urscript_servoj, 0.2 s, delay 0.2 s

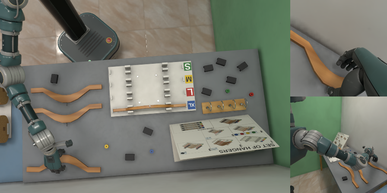R joints 32 53 -14 60 31 -60 39, 579 -603 843, 3 2 -100, 66 -75 0, 56, tips 15 11 124, 21 82 125, 4 82 125, -13 83 121, -28 84 109. Torso joints 710. Base. Camera 798 -224 2119, -9 10 -99, 76 65 -1
servoj([0.5551, 0.9167, -0.2513, 1.0407, 0.5362, -1.0522, 0.6842])
rq_move(105)
set_thumb([0.015, 0.011, 0.124])
set_index([0.021, 0.082, 0.125])
set_middle([0.004, 0.082, 0.125])
set_ring([-0.013, 0.083, 0.121])
set_little([-0.028, 0.084, 0.109])
set_torso([0.710])
set_base([0.000, 0.000, 0.0000])

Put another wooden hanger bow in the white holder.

servoj([0.5661, 0.8628, -0.2721, 0.9485, 0.4868, -0.9729, 0.6910])
rq_move(104)
set_index([0.021, 0.083, 0.125])
set_middle([0.004, 0.083, 0.125])
set_ring([-0.013, 0.084, 0.121])
set_little([-0.028, 0.085, 0.109])
set_base([0.000, 0.000, 0.0001])
